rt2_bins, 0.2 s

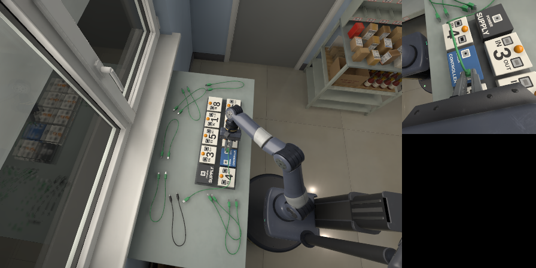R 463 -246 853, -1 60 -80, 100 2 0, 12. Base. Camera 552 127 1935, 6 -37 -93, -99 -16 -1

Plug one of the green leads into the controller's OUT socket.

0 128 128 123 128 128 128 255 128 128 128
